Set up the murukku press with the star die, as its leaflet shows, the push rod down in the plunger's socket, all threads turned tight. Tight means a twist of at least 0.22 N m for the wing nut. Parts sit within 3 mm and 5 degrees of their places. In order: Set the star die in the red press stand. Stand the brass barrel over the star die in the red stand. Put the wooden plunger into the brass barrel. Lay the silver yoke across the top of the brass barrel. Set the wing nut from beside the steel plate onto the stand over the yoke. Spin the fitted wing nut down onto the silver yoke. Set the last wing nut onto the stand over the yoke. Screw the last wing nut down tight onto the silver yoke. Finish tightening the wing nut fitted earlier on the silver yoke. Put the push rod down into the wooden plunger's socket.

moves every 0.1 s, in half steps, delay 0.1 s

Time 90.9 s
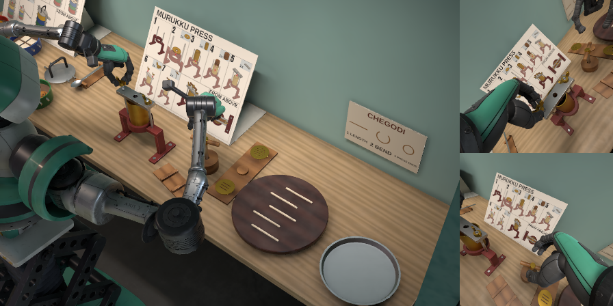C548 R463804561466592518545499589042t515518624i524575625m506576625r490540566l479540559e462771444 L407801598500600500413500451009t515466624i523441625m507443625r490457555l478458551e307770618

L495506503
L496508499
L498512498
L498516498
hold
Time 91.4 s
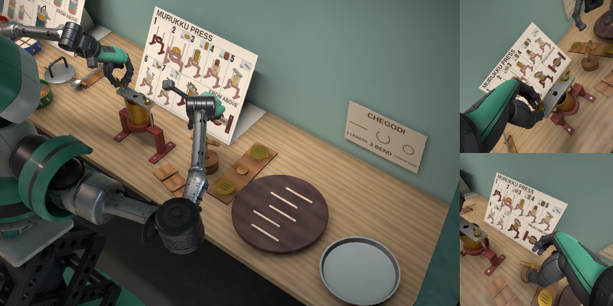C548 R463804561466592518546499589042t515518624i524575625m506576625r490540566l479540559e462771444 L407803599500600500413500451009t515467624i523441625m506443625r490457555l478458551e306771618

Lt500488496i500504499
Lt500486496
Lt500485495i499505498m500507497
hold
L498496498
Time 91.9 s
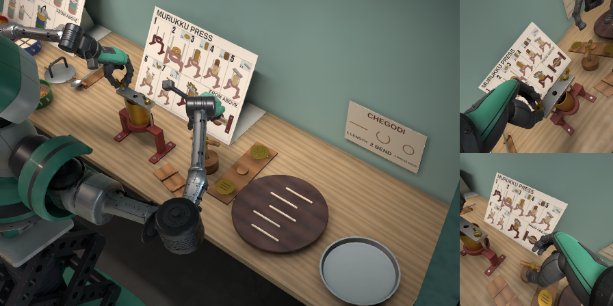C548 R463804561466592518546499589042t515518624i524575625m506576625r490540566l479540559e462771444 L407804599500600500413500451009t515467624i524442624m506444624r490457555l478458551e306771618

L498486498i499505499
L498486498
Lt500490497i500504499m500506498
hold
hold
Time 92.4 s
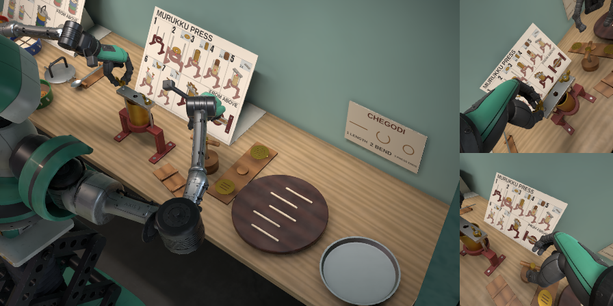C548 R463804561466592518545499589042t515518624i524575625m506576625r490540566l479540559e462771444 L407802599500600500413500451009t515466624i524441625m506443625r490457555l478458551e306771618

L500502500
L502504502
L500506502e502498500
L498506500
L498510498
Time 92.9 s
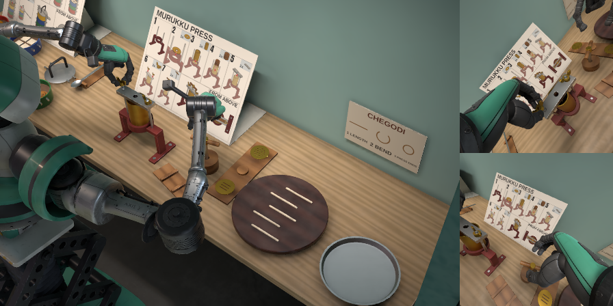C548 R463804561466592518546499589042t515518624i524575625m506576625r490540566l479540559e462771444 L407802600500600500413500451009t515466624i524441625m506443626r490457555l478458551e306771618

L498514498
L498512498
hold
hold
hold
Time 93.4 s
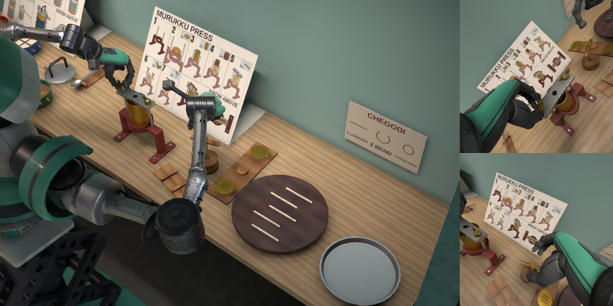C548 R463804561466592518546499589042t515518624i524575625m506576625r490540566l479540559e462771444 L407805600500600500413500451009t515466624i524441625m506443626r490457555l478458551e306771618

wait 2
L496500501
hold
Lm499507496
Lt500488497i498506498m499508496
Lt500487496m499509496
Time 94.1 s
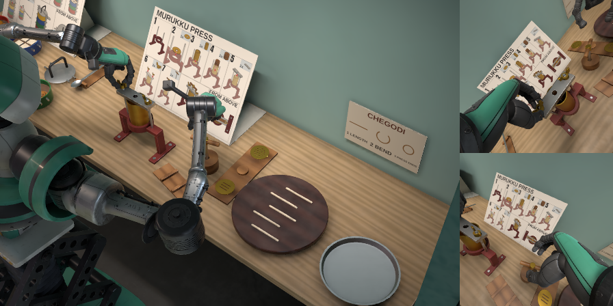C548 R463804561466592518546499589042t515518624i524575625m506576625r490540566l479540559e462771444 L407805600500600500412500452009t515466624i524441625m506443625r490457555l478458551e306771618

Lt500486496i498507498
L498504502
L498506502
L498508502
L496508501500502500500
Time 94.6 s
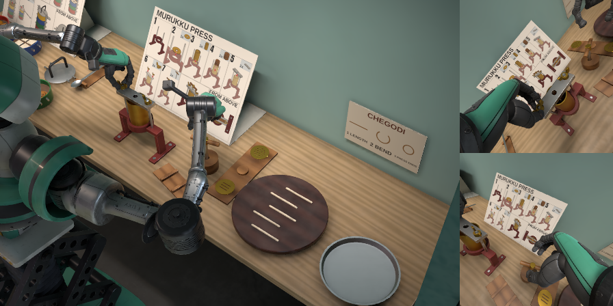C548 R463804561466592518546499589042t515518624i524575625m506576625r490540566l479540559e462771444 L407805600500600500412500452008t516466624i524440625m505445625r490457555l478458551e306772618

L496504501500516500500
L498504502500532500500
L498504502500540500500
L496504501500542500500t497486495i499508497m500505497
L498504500500542500500
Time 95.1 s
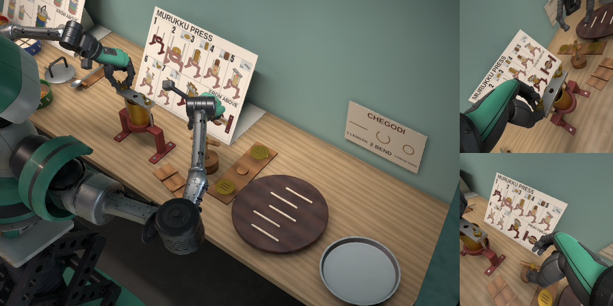C548 R463804561466592518545499589042t515518624i524575625m506576625r490540566l479540559e462771444 L407806600500600500403500475008t517465624i524440626m505445624r490457555l478458551e302773618

L498504500500540500500
L498504502500526500500
L498504502500512500500t497487496i498509497
hold
hold
